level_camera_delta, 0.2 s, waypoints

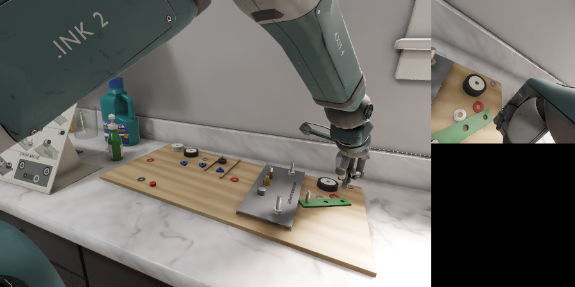R 337 283 510, 0 100 0, 82 0 58, 0, tips 21 44 80, 17 48 124, 6 44 75. Base. Camera 362, 1 34 94, 100 -3 0

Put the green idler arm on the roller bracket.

R513501513500500500500t500500500i500500500m500500500 B500500500
